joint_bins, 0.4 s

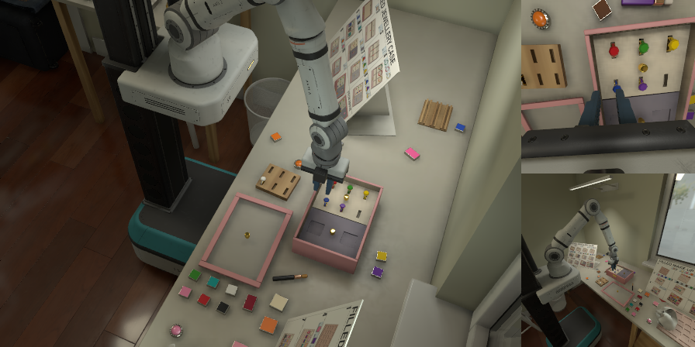R joints 21 42 117 2 19 -111, 498 -165 105, 3 0 -100, 100 -2 3, 22. Torso joints 581. Base. Camera 677 -993 1279, -24 55 -80, 92 39 0

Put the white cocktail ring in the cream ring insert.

143 116 186 128 86 122 60 128 128 128 128
